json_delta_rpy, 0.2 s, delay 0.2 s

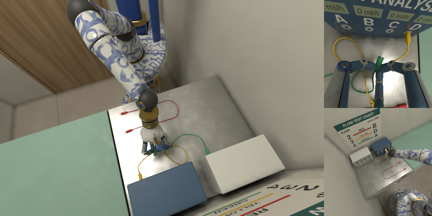R 641 158 59, 49 4 -87, -11 -99 -11, 6, tips 0 -14 132, 8 8 131, -4 6 131. Base. Camera 761 218 731, -43 -4 -90, 0 100 -4

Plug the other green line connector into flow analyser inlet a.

{"arm": {"position": {"x": 7.9, "y": 29.1, "z": -11.5}, "rotation": {"roll": 0.0, "pitch": -0.3, "yaw": 3.7}, "grip": 0.00}}
